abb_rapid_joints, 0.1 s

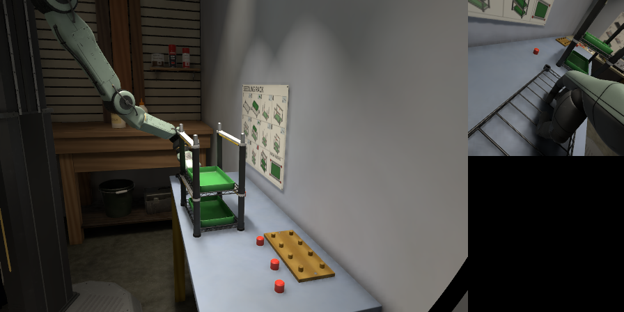R joints -56 25 41 -38 -78 128, 473 348 7, 13 9 -99, 56 -83 0, 14, tips 22 33 129, 23 78 130, 8 54 75, -13 51 68. Torso joints 799. Base. Camera 785 -1016 476, -9 97 -23, 99 10 2
MoveAbsJ [-56.4,25.0,41.3,-38.3,-77.8,127.9], vmax, fine, tool0;
g_MoveTo 13.6;
Set_thumb [22.1,33.3,129.0];
Set_index [23.3,77.8,130.5];
Set_middle [8.0,54.2,75.4];
Set_ring [-13.5,51.5,67.6];
Set_torso [798.6];
Set_base [0.0,0.0,0.0];

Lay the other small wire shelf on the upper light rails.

MoveAbsJ [-56.5,21.8,51.7,-37.5,-83.4,123.5], vmax, fine, tool0;
g_MoveTo 0.0;
Set_thumb [23.1,37.3,126.9];
Set_index [24.3,72.8,128.5];
Set_middle [8.0,54.2,76.4];
Set_ring [-13.4,50.7,68.1];
Set_base [0.1,0.0,0.0];
